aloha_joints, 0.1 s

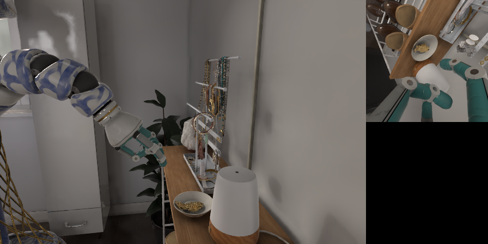R joints 16 12 29 20 71 -28 -25, 777 -621 146, 64 3 -77, 77 3 64, 48, tips 0 28 102, 29 17 147, -29 17 146. Torso joints 664. Camera 764 -1150 370, 15 96 -23, 99 -16 0
[0.271, 0.206, 0.512, 0.344, 1.237, -0.484, -0.436, 0.33, 0.000, 0.028, 0.102, 0.029, 0.017, 0.147, -0.029, 0.017, 0.146, 0.664]

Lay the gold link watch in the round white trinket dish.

done
